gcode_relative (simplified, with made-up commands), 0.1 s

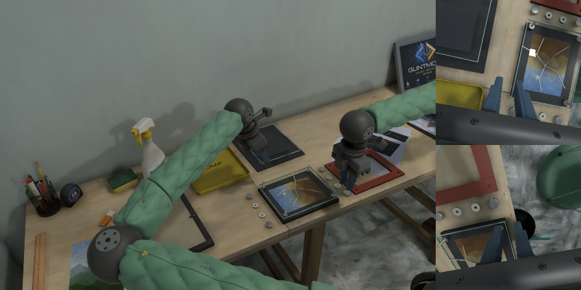R 527 -58 87, 0 0 -100, -100 4 0, 20. L 730 110 119, -2 -38 -92, -100 4 0, 20. Camera -35 563 844, 75 -29 -60, -42 -90 -9

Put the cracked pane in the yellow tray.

T1 G91 G1 X-3.3 Y24.8 Z-4.1
T2 G91 G1 X0.5 Y-14.2 Z-10.1 A-3.5 B0.4 C0.0 S19.9
